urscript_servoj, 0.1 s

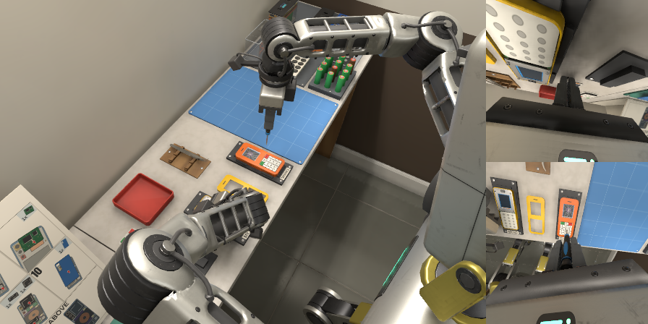R joints 117 37 -107 89 -69 90 17, 478 -181 167, 0 0 -100, 53 -85 0, 16. L joints 111 10 -129 109 61 -70 126, 485 73 16, 61 20 -76, -30 95 1, 4. Torso joints 304. Base. Camera 160 307 759, 38 -48 -79, -76 -65 3
servoj([2.0458, 0.6428, -1.8695, 1.5515, -1.1975, 1.5781, 0.2985]) # right
rq_move(218) # right
servoj([1.9412, 0.1703, -2.2520, 1.9083, 1.0567, -1.2248, 2.2062]) # left
rq_move(247) # left
set_torso([0.304])
set_base([0.000, 0.000, 0.0000])

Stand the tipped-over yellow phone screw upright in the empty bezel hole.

rq_move(255) # right
servoj([1.9580, 0.1787, -2.2399, 1.9162, 1.0734, -1.2306, 2.1922]) # left
rq_move(241) # left
set_base([0.000, 0.000, -0.0001])
